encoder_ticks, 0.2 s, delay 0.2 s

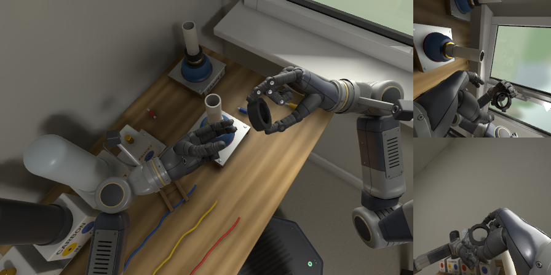R joints 78 5 -60 123 102 -72 -12, 363 -68 302, 0 98 -20, 70 14 70, 34, tips 15 13 124, 15 81 126, 7 44 63, -10 43 56, -22 42 51. L joints 64 48 -88 104 128 -56 64, 381 3 251, -39 -82 42, -51 58 64, 72, tips 15 -3 124, 24 -90 125, 6 -90 125, -10 -40 66, -22 -38 59. Torso joints 593. Base. Camera 226 90 654, 38 -13 -91, -49 -87 -9
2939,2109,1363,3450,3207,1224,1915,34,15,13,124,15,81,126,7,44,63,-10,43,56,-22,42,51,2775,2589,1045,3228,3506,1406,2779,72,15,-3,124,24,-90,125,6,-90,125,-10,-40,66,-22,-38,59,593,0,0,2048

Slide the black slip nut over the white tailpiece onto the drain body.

2855,2359,1355,3425,3129,1333,2096,19,16,24,123,16,70,125,7,45,63,-10,44,55,-22,42,51,2892,2661,961,3335,3365,1501,2868,73,14,-3,124,24,-91,125,6,-91,125,-10,-40,66,-21,-39,60,593,0,0,2048
